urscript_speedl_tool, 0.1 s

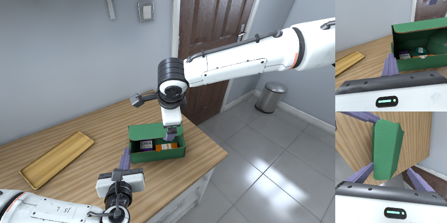R -3 382 381, -5 91 42, -12 -42 90, 123. L -155 491 320, -13 32 94, 99 -1 15, 0. Base. Camera 1361, 0 66 75, 100 0 0

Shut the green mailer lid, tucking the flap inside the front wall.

speedl(in_tool([-0.003, -0.002, -0.004, 0.04, 0.01, 0.00]), a=5) # right
rq_move(10) # right
speedl(in_tool([0.008, 0.005, -0.003, 0.00, -0.03, 0.00]), a=5) # left
rq_move(255) # left
set_base([0.000, 0.000, 0.00])
